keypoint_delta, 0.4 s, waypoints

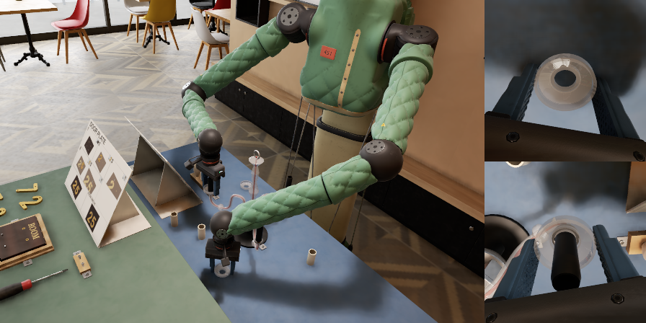R -74 864 1112, 2 100 -1, -70 2 72, 55. L -15 1012 855, 0 100 0, -99 0 11, 56. Base. Camera 1028, 3 55 83, 100 -5 0

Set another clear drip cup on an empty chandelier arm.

R500500500514500485486501515 L500501500510499498490499500 B500500499
